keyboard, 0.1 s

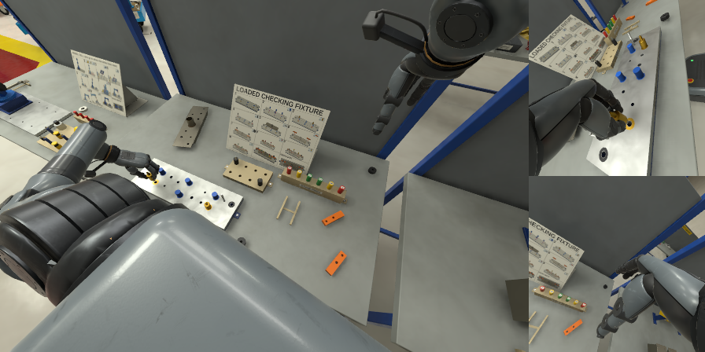R 243 241 315, 0 100 0, 55 0 83, 96, tips 17 -13 122, 29 106 123, 6 107 125, -18 107 121. L -473 650 431, 0 100 0, -97 0 -25, 13, tips 17 -33 123, 25 -63 125, 6 -62 124, -13 -42 57. Base. Camera 728, 0 83 55, 100 0 0

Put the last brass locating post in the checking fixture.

L> f3 x13
